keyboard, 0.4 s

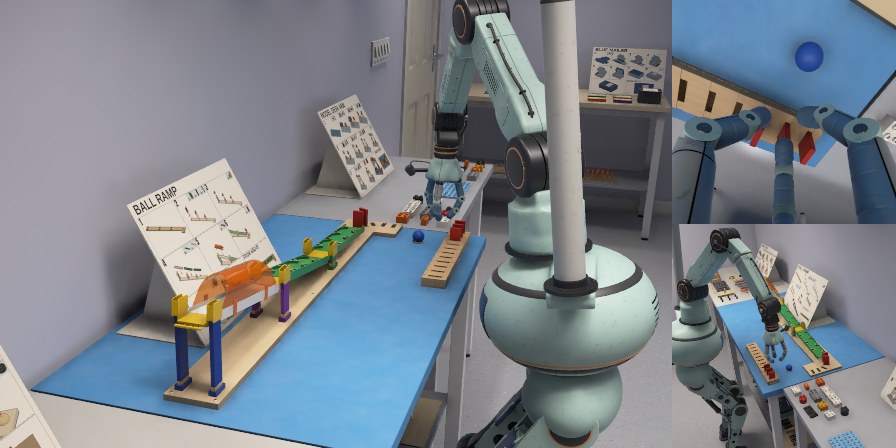R 282 593 1996, -2 100 -1, 38 2 93, 27, tips 0 -21 147, 19 11 147, -19 11 147. Base. Camera 679, 0 30 95, 100 -2 0

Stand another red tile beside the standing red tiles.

> d31 f2 s20 q4
